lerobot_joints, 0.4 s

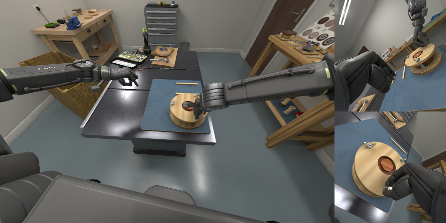R joints 118 28 -124 122 67 -60 98, 461 -59 106, -11 -1 -99, 99 7 -11, 13, tips 12 24 104, 17 46 106, 3 54 106, -10 48 103, -24 44 92. L joints 121 69 -136 98 2 39 83, 528 238 184, 24 -52 -82, -35 74 -57, 0, tips 17 -37 67, 15 -40 105, 5 -37 62, -8 -34 56, -19 -33 50. Torso joints 722. Base. Camera 129 16 516, 62 11 -78, 18 -98 0
{"right_j1.pos": 118.1, "right_j2.pos": 27.6, "right_j3.pos": -124.2, "right_j4.pos": 122.5, "right_j5.pos": 66.6, "right_j6.pos": -59.9, "right_j7.pos": 97.9, "right_grip.pos": 17, "right_thumb_x.pos": 12.5, "right_thumb_y.pos": 24.1, "right_thumb_z.pos": 104.5, "right_index_x.pos": 17.5, "right_index_y.pos": 46.4, "right_index_z.pos": 105.7, "right_middle_x.pos": 3.4, "right_middle_y.pos": 53.9, "right_middle_z.pos": 105.5, "right_ring_x.pos": -10.5, "right_ring_y.pos": 48.2, "right_ring_z.pos": 102.8, "right_little_x.pos": -23.6, "right_little_y.pos": 44.4, "right_little_z.pos": 92.3, "left_j1.pos": 121.2, "left_j2.pos": 68.6, "left_j3.pos": -136.3, "left_j4.pos": 97.9, "left_j5.pos": 1.9, "left_j6.pos": 39.4, "left_j7.pos": 83.3, "left_grip.pos": 0, "left_thumb_x.pos": 17.5, "left_thumb_y.pos": -37.1, "left_thumb_z.pos": 67.3, "left_index_x.pos": 14.8, "left_index_y.pos": -39.9, "left_index_z.pos": 104.6, "left_middle_x.pos": 5.2, "left_middle_y.pos": -36.5, "left_middle_z.pos": 62.4, "left_ring_x.pos": -8.2, "left_ring_y.pos": -34.1, "left_ring_z.pos": 55.8, "left_little_x.pos": -18.6, "left_little_y.pos": -32.6, "left_little_z.pos": 50.0, "t1.pos": 721.9, "forward.pos": 0.0, "left.pos": 0.0, "turn_left.pos": 0.0}

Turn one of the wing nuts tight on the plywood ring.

{"right_j1.pos": 120.8, "right_j2.pos": 12.4, "right_j3.pos": -127.0, "right_j4.pos": 111.4, "right_j5.pos": 87.8, "right_j6.pos": -76.2, "right_j7.pos": 139.0, "right_grip.pos": 0, "right_thumb_x.pos": 18.4, "right_thumb_y.pos": 65.8, "right_thumb_z.pos": 81.1, "right_index_x.pos": 16.3, "right_index_y.pos": 23.5, "right_index_z.pos": 93.3, "right_middle_x.pos": 3.8, "right_middle_y.pos": 40.7, "right_middle_z.pos": 100.0, "right_ring_x.pos": -9.6, "right_ring_y.pos": 41.6, "right_ring_z.pos": 99.5, "right_little_x.pos": -23.4, "right_little_y.pos": 44.9, "right_little_z.pos": 91.9, "left_j1.pos": 121.3, "left_j2.pos": 68.7, "left_j3.pos": -136.3, "left_j4.pos": 98.0, "left_j5.pos": 1.8, "left_j6.pos": 39.3, "left_j7.pos": 83.4, "left_grip.pos": 0, "left_thumb_x.pos": 17.5, "left_thumb_y.pos": -37.2, "left_thumb_z.pos": 67.2, "left_index_x.pos": 14.8, "left_index_y.pos": -39.7, "left_index_z.pos": 104.8, "left_middle_x.pos": 4.7, "left_middle_y.pos": -36.4, "left_middle_z.pos": 62.0, "left_ring_x.pos": -8.2, "left_ring_y.pos": -34.0, "left_ring_z.pos": 56.1, "left_little_x.pos": -18.5, "left_little_y.pos": -32.6, "left_little_z.pos": 50.3, "t1.pos": 721.8, "forward.pos": -0.1, "left.pos": 0.0, "turn_left.pos": 0.0}
